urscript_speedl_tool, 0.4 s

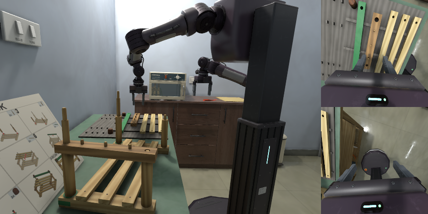R 287 158 1239, 0 100 0, 93 0 37, 110. L -137 225 1172, -1 99 10, 99 -1 16, 49. Base. Camera 367, 1 21 98, 100 -3 0

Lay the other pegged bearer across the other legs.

speedl(in_tool([0.000, 0.000, 0.000, 0.00, 0.00, 0.00]), a=5) # right
rq_move(0) # right
speedl(in_tool([0.052, -0.028, 0.053, -0.04, 0.01, 0.32]), a=5) # left
rq_move(141) # left
set_base([0.000, 0.000, 0.000])
